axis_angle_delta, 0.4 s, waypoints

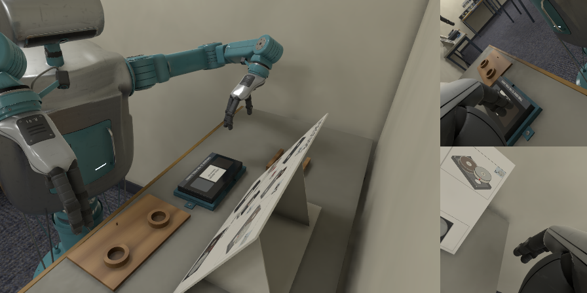R 543 -164 1082, 0 0 -100, 100 0 0, 96, tips 15 -12 123, 21 106 124, 4 106 125. L 377 417 970, 0 0 -100, -13 99 1, 96, tips 16 12 123, 21 -106 124, 4 -106 125. Base. Camera 955 -267 1416, -59 61 -53, 70 71 5

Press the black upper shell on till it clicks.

right position: 0.0 0.0 0.0
left position: -0.6 1.6 0.4; rotation: 0.00 0.01 1.00 7.2; thumb: -0.1 0.1 0.0; index: 0.0 -0.1 0.0; middle: 0.0 0.0 0.0
base: 0.0 0.0 0.0
